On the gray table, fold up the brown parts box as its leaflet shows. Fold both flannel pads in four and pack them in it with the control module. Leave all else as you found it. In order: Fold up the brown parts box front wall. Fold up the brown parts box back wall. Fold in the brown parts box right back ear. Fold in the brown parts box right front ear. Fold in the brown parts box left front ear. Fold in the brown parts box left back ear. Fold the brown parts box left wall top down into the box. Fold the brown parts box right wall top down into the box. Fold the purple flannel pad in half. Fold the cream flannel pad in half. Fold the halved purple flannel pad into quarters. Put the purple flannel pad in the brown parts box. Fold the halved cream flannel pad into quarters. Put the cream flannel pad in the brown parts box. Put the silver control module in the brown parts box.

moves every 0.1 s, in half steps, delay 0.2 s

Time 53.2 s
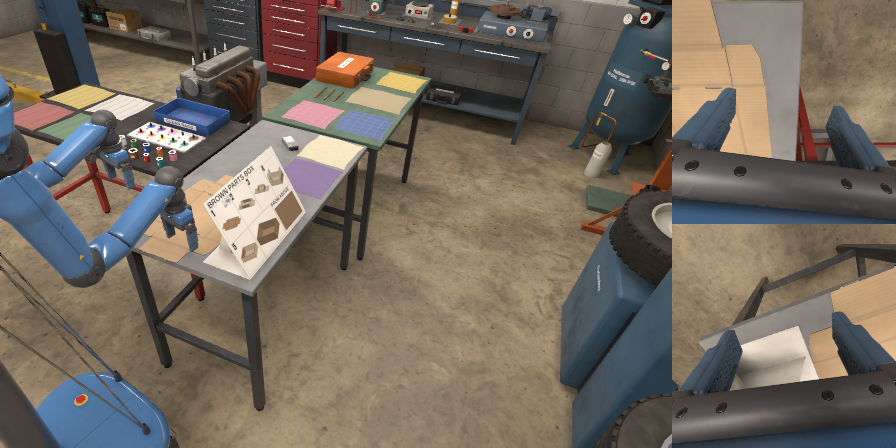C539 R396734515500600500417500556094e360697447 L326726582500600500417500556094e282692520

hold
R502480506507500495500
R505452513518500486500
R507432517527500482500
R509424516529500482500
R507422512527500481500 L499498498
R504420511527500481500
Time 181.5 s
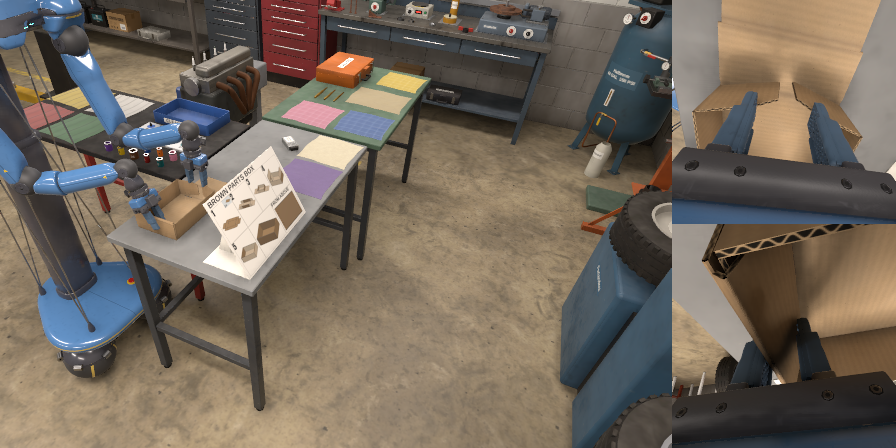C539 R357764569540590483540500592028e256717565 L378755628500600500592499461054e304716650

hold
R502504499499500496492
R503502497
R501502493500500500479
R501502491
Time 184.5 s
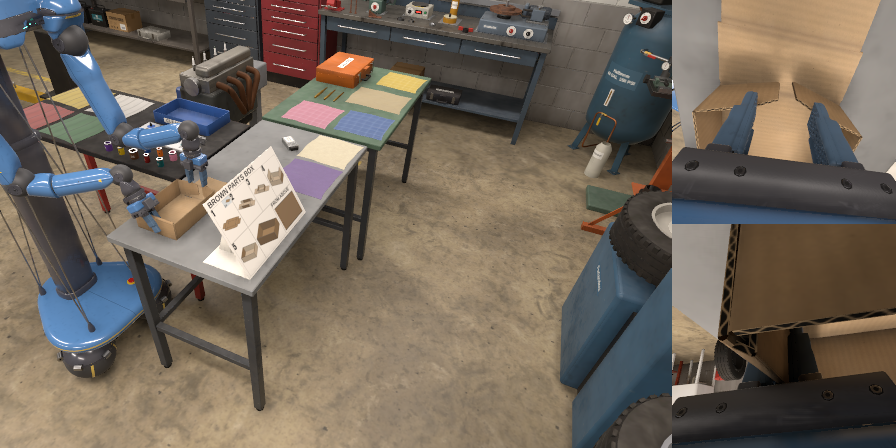C539 R357767567549584477539503592014e250719564 L378755628501600500592499461054e304716650

R501532497
hold
hold
hold
hold
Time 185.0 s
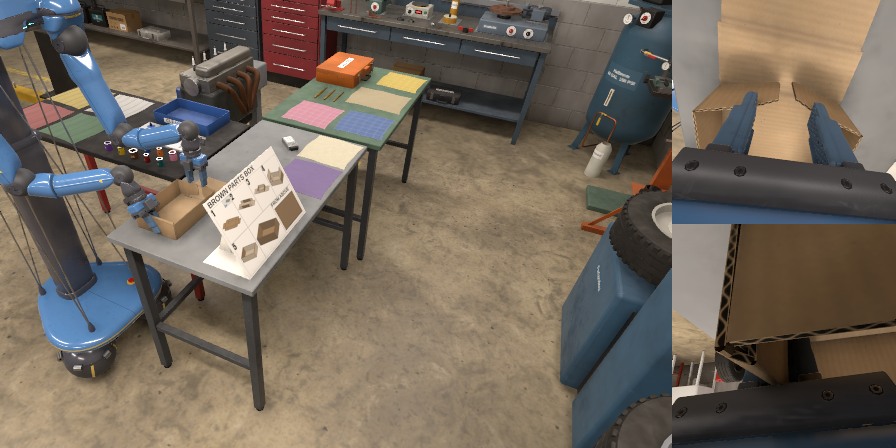C539 R357768567548584477539503592014e251719565 L378755628501600500592499461054e304716650

R503528497496500500500
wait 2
R503528497496500500507
hold
R503530497
R503530497
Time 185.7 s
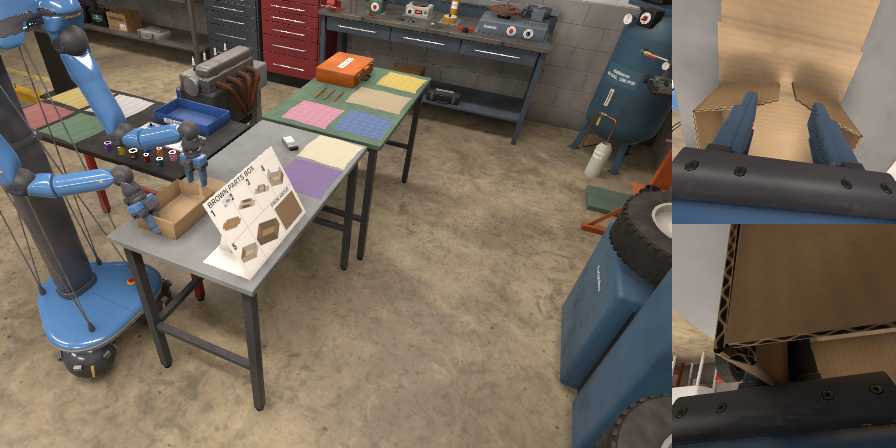C539 R357768567548584477539503592014e251719565 L378755628501600500592499461054e304716650

R503530497496500500507
R503530497
R503530497
R503532497
hold
R503534497
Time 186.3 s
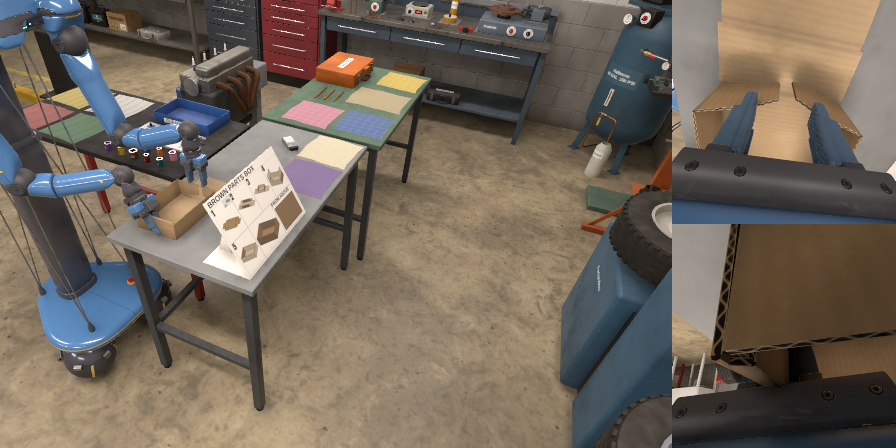C539 R357768567547585477539503592015e252719565 L378755628501600500592499461054e304716650

hold
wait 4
R505528496496500495504 L499502498
R506524498 L501492502499498503496
R505518496498500494500 L512480513493490505500
R506512498 L519476525489480509500
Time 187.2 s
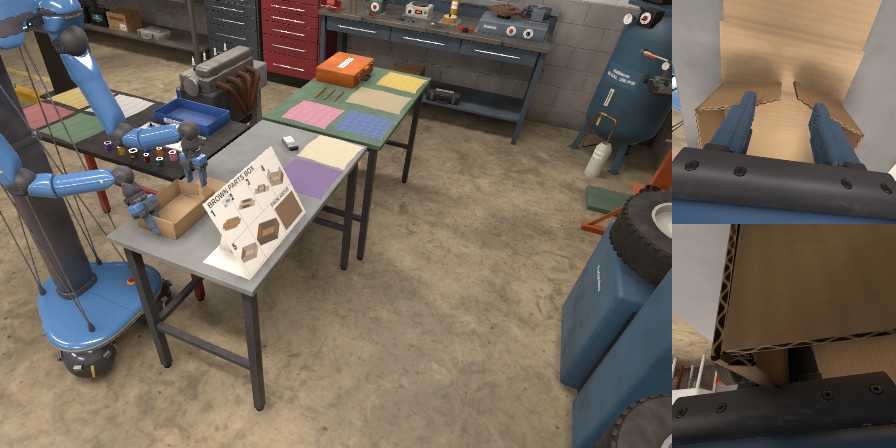C539 R357769567547585477539503592015e252719565 L377754628500600500592500461056e304716650

R504508499496500495500 L518488527485472510495
R504504499498500494500 L516500524483470511500
L513504523483472511496
L512504523485472510493
R503504497497500497504 L512502523486470512495
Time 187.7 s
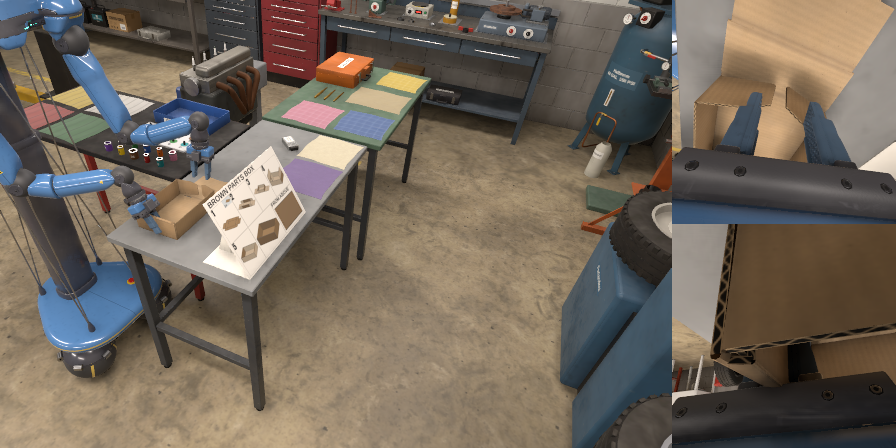C539 R357768567548585479539501592014e251719564 L381751634493599486598505482041e309715653

L512502523484470513494
R503506497499500496500 L512502523483472511500
L512500523483472511495
R500506496500502494500 L512498523486472512500
R500504496501502493500 L512500523486472512496
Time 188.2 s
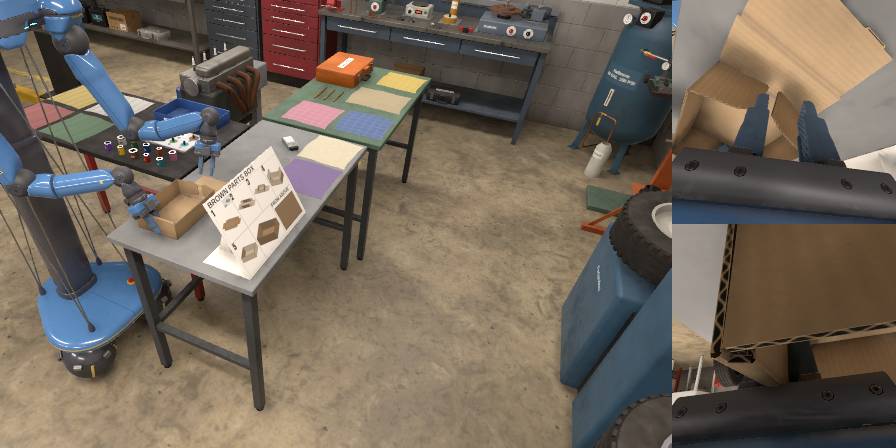C539 R357768567548585479539501592014e251719564 L384751641488594468598515508027e313714658

R501506497504500494500 L513502521483472511500
R501506497504500494500 L513502523483470511495
R500506496504500494500 L513500523486470512500
R500506496506500493500 L513500523486472512495
R501506497506500493500 L516500524483472511500
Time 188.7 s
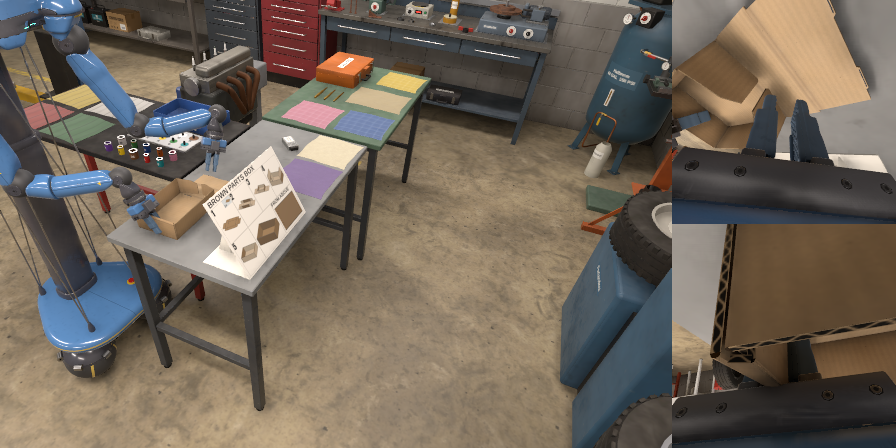C539 R357768567550585482540496592014e250719564 L387751647489586451590530532018e315712664

R501506497503500492500 L516502524483472511496
R501506497503500492500 L514502524485472510500
L514500524485470510500
R500506496500500496500 L516500524486470512500
R501506497500500496500 L516500524486472512497
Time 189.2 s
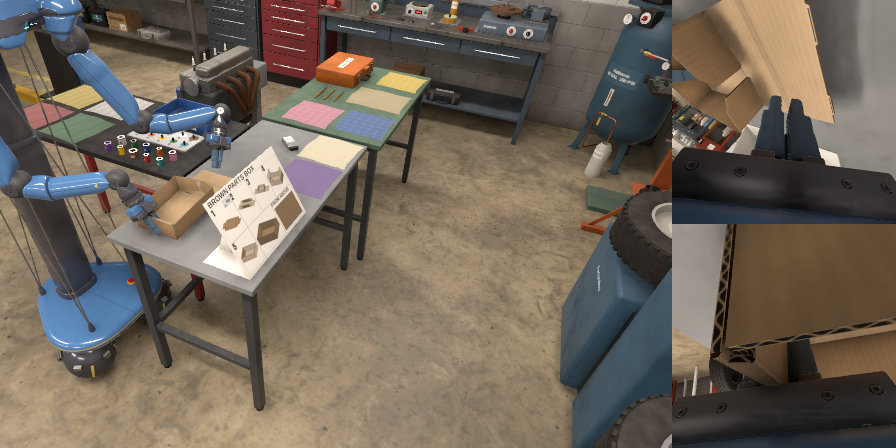C539 R357768567552585487539490591014e248719563 L391751654496577436575545549008e317711669

R501506497 L516500524483472511500
L516502524483470511500
L515512522485470510500
L514522518485472510500
L513526516485472510500
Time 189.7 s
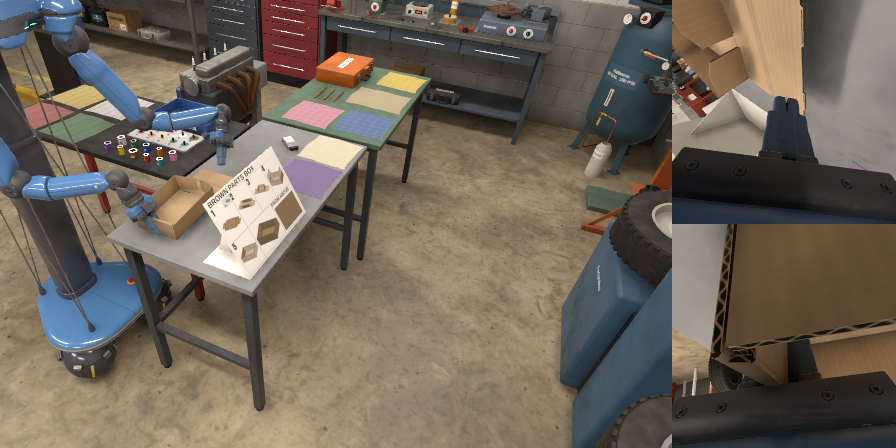C539 R357768567552585488539489591014e248719563 L396751661507566425553561559001e317710675

L515524516485470510500
L513526516484472513500
L513524516485474510500
L509514511491482506500
hold
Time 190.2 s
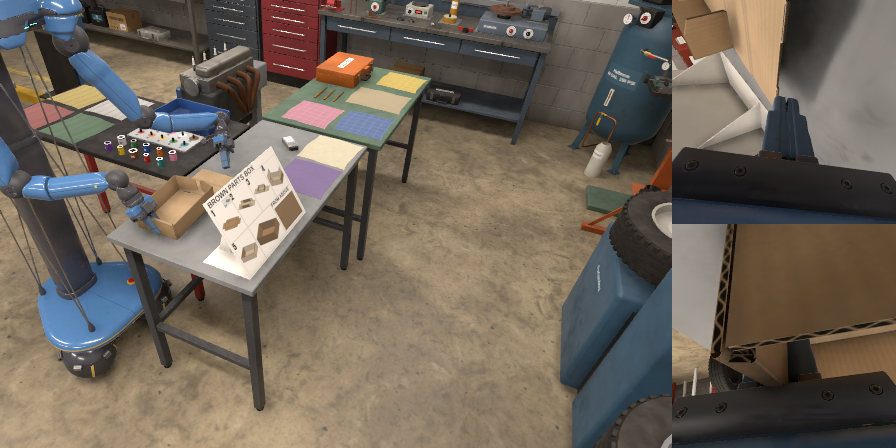C539 R357768567552585488539489591014e248719563 L399758666522555419529575559001e316709678

hold
hold
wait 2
L497498497
hold
hold
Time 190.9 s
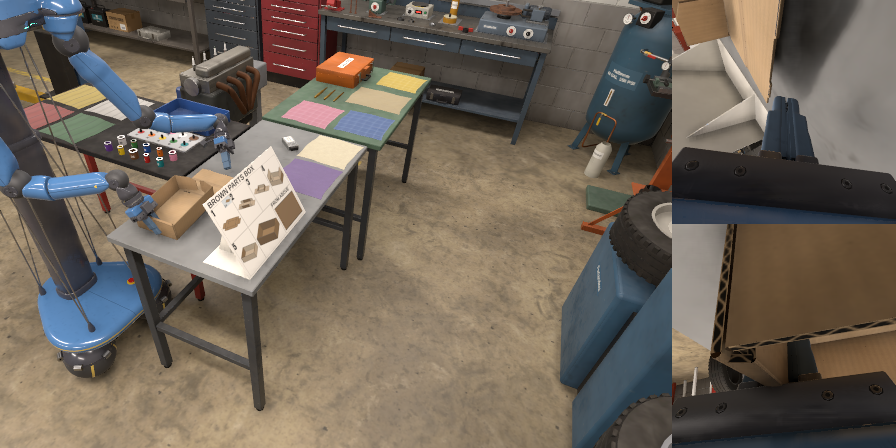C539 R357768567552585488539489591014e248719563 L400759666525554419525577559001e316710678

hold
L496510489
L490520476
L488524470
L488524470
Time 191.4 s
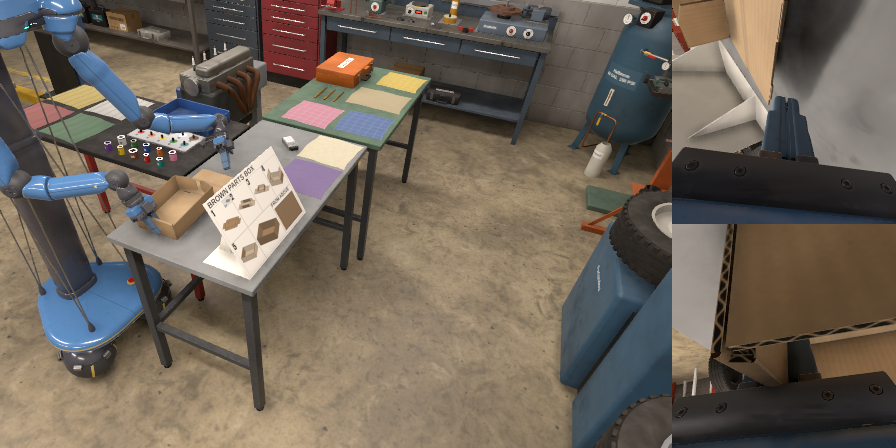C539 R357768567552585488539489591014e248719563 L399760665525554419525577559001e315710678

L489524472
L490522474500500500506
L492504480
L495486487498500501510
R501506497495500498500 L496474491496500501500
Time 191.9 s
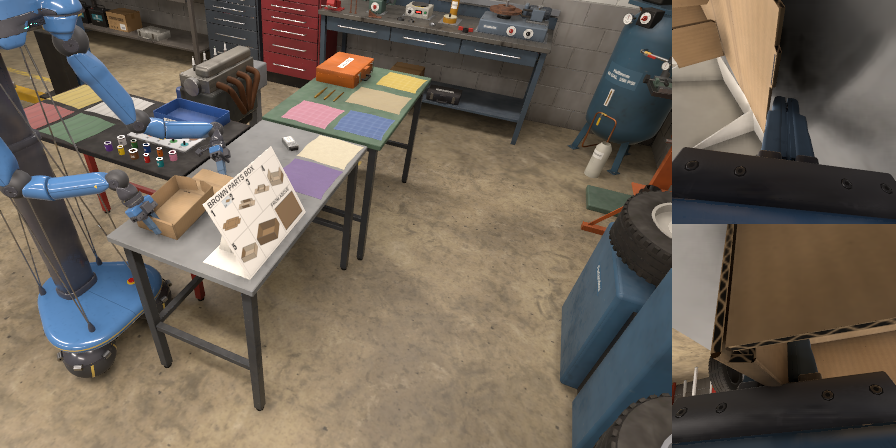C539 R357768567552585488539489591014e248719563 L396766657525554419525577559001e311713674

R502506499493500499500 L496468489496502501509
R502506499493500499500 L494468485496502501500
R502506499492500497500 L493470483494500502507
R502506499490500497500 L493470481494500502500
R503506501489500500500 L494472481496500501508
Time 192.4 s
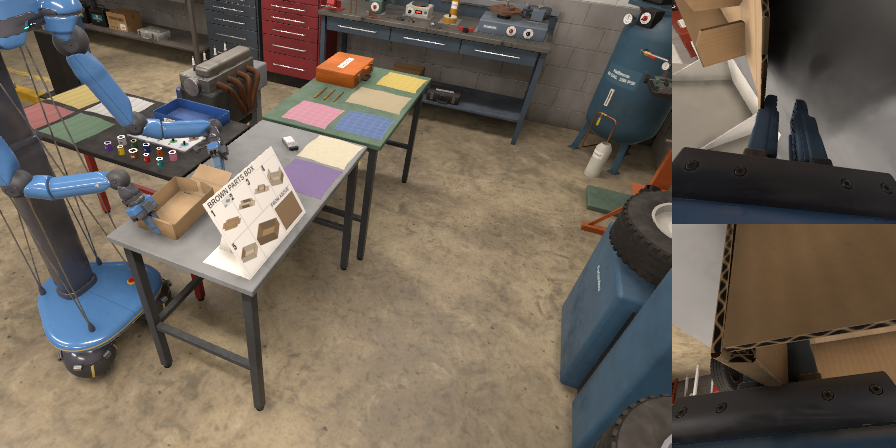C539 R357768567550585485540493592014e249719563 L395760655525552418525578557016e308714672

R503508501489502500500 L494474479496500501500
R500510500489502500500 L490476476494502502507
R500512500489502500500 L490478474494502502500
R499514498 L490482474494500502506
R499516498 L490486476
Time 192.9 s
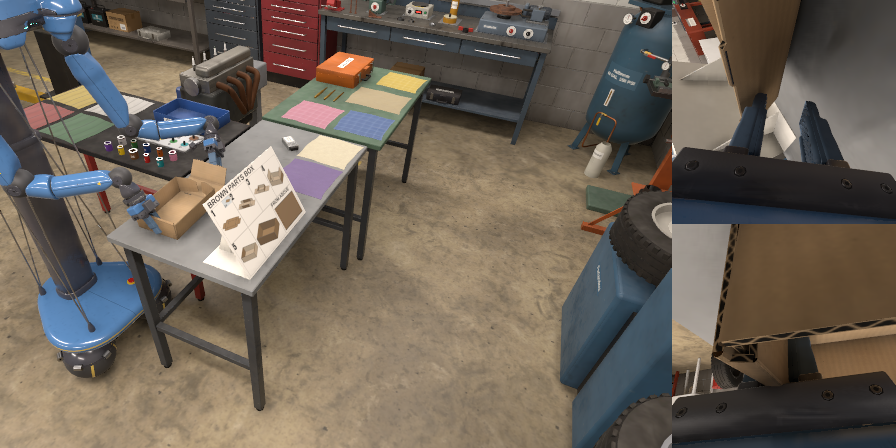C539 R357768567550585481539498592014e250719564 L392752649524549416523581554037e304716669

R499516496491504499504 L492488480496500501500
L495492487
hold
hold
hold
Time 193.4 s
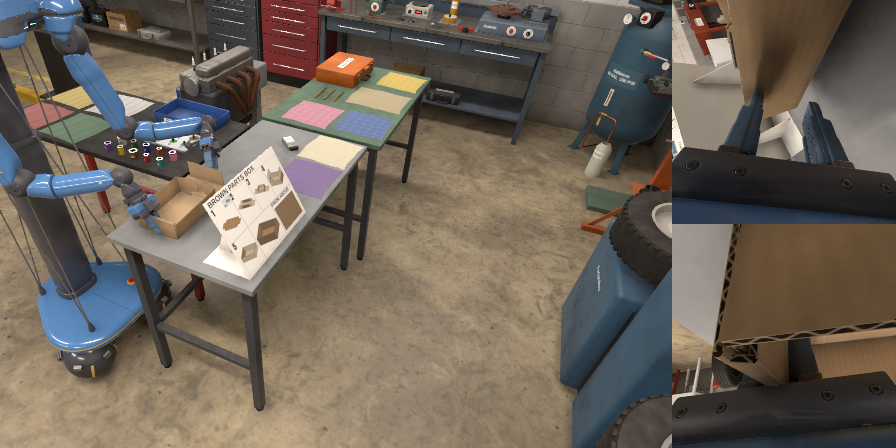C539 R358768567549585481539499592014e251719564 L390749644523547415522583552042e301717667

hold
hold
R499516496493502499490 L500516496494500502509
R498516494491502499500 L498530490491500504516
L497534486489500504500
R497516493493500499500 L495532483489500504509
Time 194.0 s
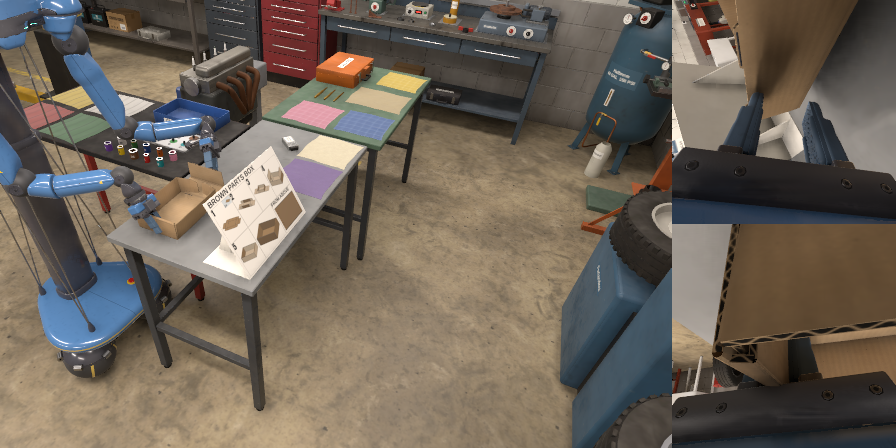C539 R358768567548585480539500592014e251719564 L390749644523546414522583551042e301717667

R497518493491500499500 L492528480489500504500
R496518491 L490524476489500504500
L490518476491502506500
L494512481493502505494
R498518494493500499500 L493504483493500505500
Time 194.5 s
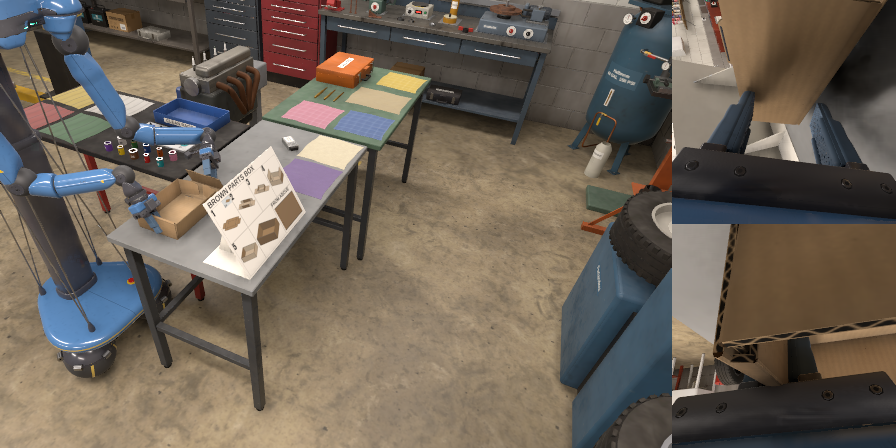C539 R358768568548585478539502592013e252719565 L388758639521536409518590540059e302717667

L493498483
L493496481499502503500
L494498479503502501500
L493500477502502499500
L491498478502502499500
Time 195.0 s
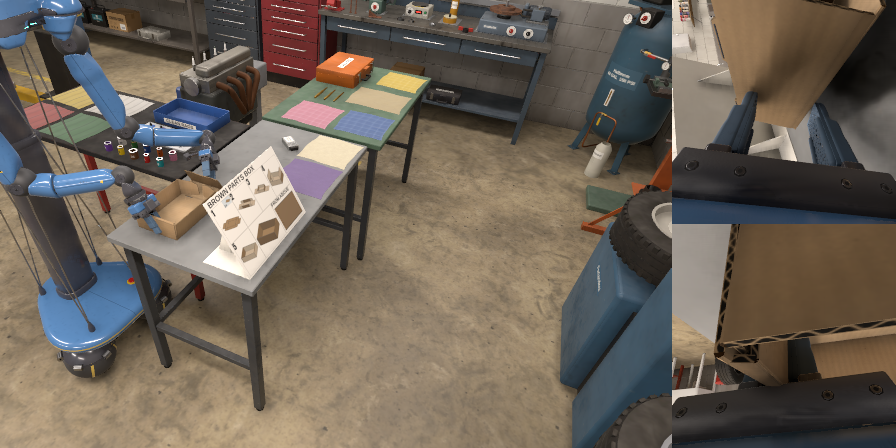C539 R357768567548585477539502592014e251719564 L387757637521534408516591538054e301717667

L490498476503502501500
L490498474503504501500
L490498474501504502500
L489498472501502502500
L488498470501502502500
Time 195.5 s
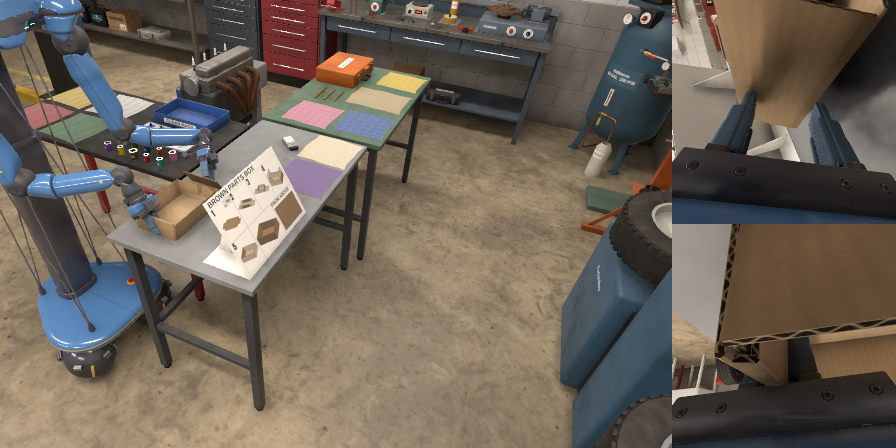C539 R357768566548585477539502592014e251719564 L386757636523540411519588544056e298718665

L488496470500504500507
L485498469501504502500
L485498467501504502500
L486498465501504502500
L486498465501504502500
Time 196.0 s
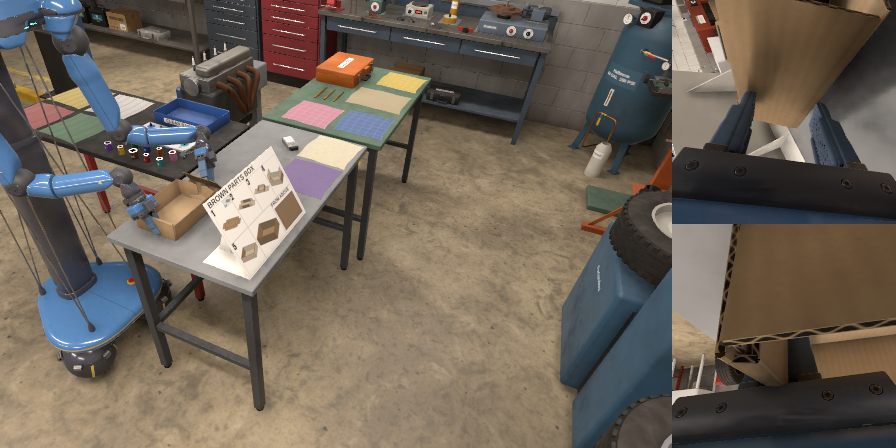C539 R357768566548585478539502592014e250719564 L386756635525545414521584550057e295719664

L485500467
L485500469491506506500
hold
hold
R505518507491502499504 L493506483480504510500
